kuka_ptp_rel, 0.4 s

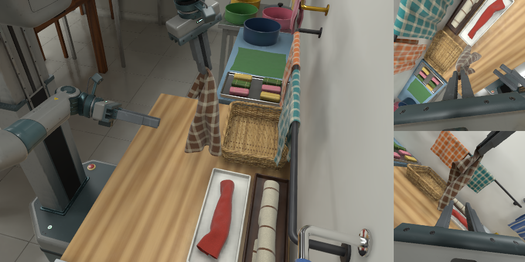R joints 29 45 -96 128 -54 -82 62, 491 -158 1031, 97 13 -20, 22 -81 55, 35. L joints 91 -1 -92 83 80 -100 45, 616 -78 1194, 17 22 -96, -60 -75 -28, 10. Torso joints 929. Base. Camera 766 -798 1616, -17 73 -67, 97 25 3

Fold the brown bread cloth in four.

R: PTP_REL {A1 -3.16, A2 -3.41, A3 4.19, A4 -0.16, A5 -2.47, A6 -3.57, A7 8.10}
R: GRIP(37.9)
L: PTP_REL {A1 -1.05, A2 -2.88, A3 1.84, A4 -7.11, A5 1.58, A6 -0.24, A7 4.76}
L: GRIP(5.6)
